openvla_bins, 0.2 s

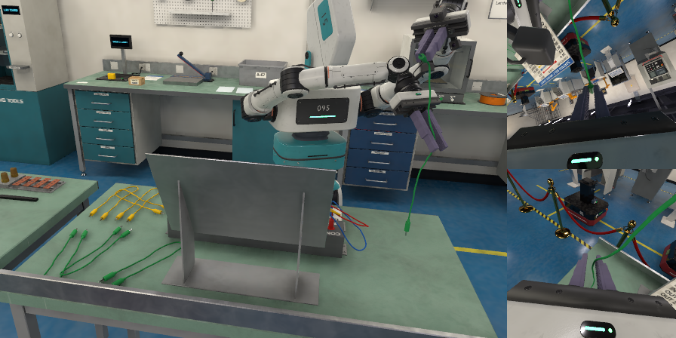R 487 -61 1084, 27 88 -40, -93 13 -35, 20. L 405 -270 971, -52 66 -54, 76 5 -65, 12. Base. Camera 725, 3 -92 -39

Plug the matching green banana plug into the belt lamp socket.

131 141 136 128 128 128 41 128 128 128 128 128 128 0 128 128 128
